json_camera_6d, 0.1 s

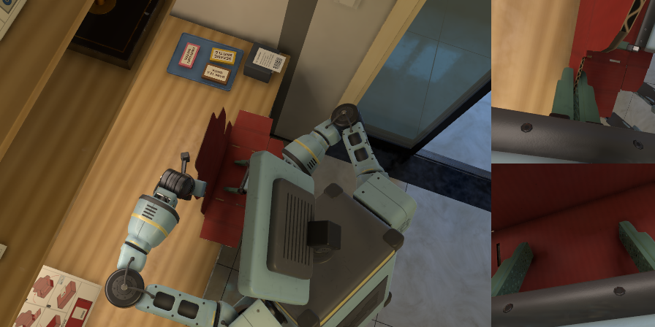R -47 46 1654, -76 -6 65, 35 -87 34, 99. L -158 75 1468, 19 9 98, 95 24 -21, 2. Base. Camera 1591, 7 -34 -94
{"right": {"position": [-0.047, 0.046, 1.654], "rotation": [-0.545, -0.486, -0.683, 0.353, -0.872, 0.339], "gripper": 0.099}, "left": {"position": [-0.158, 0.075, 1.468], "rotation": [0.254, -0.967, 0.035, 0.948, 0.241, -0.210], "gripper": 0.002}, "base": [0.000, 0.000, 0.000]}

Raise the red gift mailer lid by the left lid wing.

{"right": {"position": [-0.052, 0.046, 1.661], "rotation": [-0.549, -0.501, -0.669, 0.378, -0.863, 0.336], "gripper": 0.099}, "left": {"position": [-0.200, 0.059, 1.478], "rotation": [0.222, -0.974, 0.047, 0.913, 0.191, -0.360], "gripper": 0.000}, "base": [0.000, 0.000, 0.000]}
